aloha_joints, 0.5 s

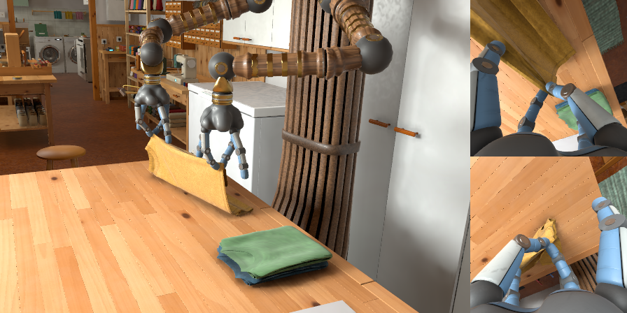R joints 29 71 -99 94 70 -83 -116, 665 -43 1024, 0 0 -100, -100 -8 0, 0, tips 0 -10 177, 115 0 177, 1 5 173, -115 0 177. L joints 67 69 -99 102 67 -86 42, 633 390 1023, 0 0 -100, -100 -8 0, 0, tips 0 5 179, 115 0 177, 0 -15 179, -115 0 177. Torso joints 545. Base. Camera 1319 1535 1440, -52 -81 -28, -85 53 3
[1.174, 1.204, -1.736, 1.781, 1.176, -1.494, 0.729, 0.00, 0.000, 0.005, 0.179, 0.115, 0.000, 0.177, 0.000, -0.015, 0.179, -0.115, 0.000, 0.177, 0.502, 1.245, -1.724, 1.641, 1.229, -1.448, -2.031, 0.00, 0.000, -0.010, 0.177, 0.115, 0.000, 0.177, 0.001, 0.005, 0.173, -0.115, 0.000, 0.177, 0.545, 0.000, 0.000, 0.000]

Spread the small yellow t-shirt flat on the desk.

[1.079, 1.170, -1.731, 1.592, 1.156, -1.426, 0.651, 0.00, 0.000, -0.019, 0.162, 0.115, 0.000, 0.177, 0.000, 0.021, 0.154, -0.115, 0.000, 0.177, 0.426, 1.217, -1.729, 1.436, 1.226, -1.371, -2.143, 0.00, 0.000, 0.009, 0.163, 0.115, 0.000, 0.177, 0.000, -0.017, 0.157, -0.116, 0.000, 0.177, 0.544, 0.000, 0.000, 0.000]
